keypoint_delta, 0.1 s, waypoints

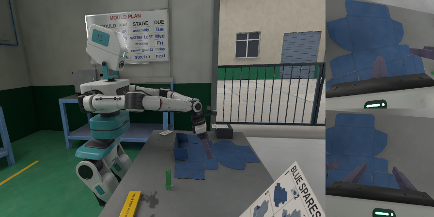R 231 458 902, 32 95 0, -21 7 -97, 100. L 259 485 1088, 23 86 -45, -22 -41 -89, 0. Base. Camera 544, -1 23 97, 100 4 0

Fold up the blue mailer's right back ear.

R505537497497501501510496499 L503538501501499497503499497 B500500500
